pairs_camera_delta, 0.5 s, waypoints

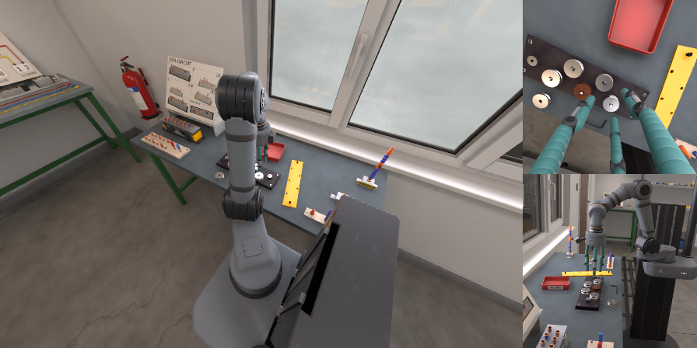R -14 -52 808, 1 65 76, 79 -47 40, 60. Base. Head -59 49. Camera 669, 0 -66 -75

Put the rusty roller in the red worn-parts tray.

position x=-66 y=+20 z=+47 rotation rx=+0.2 ry=-14.3 rz=-16.3
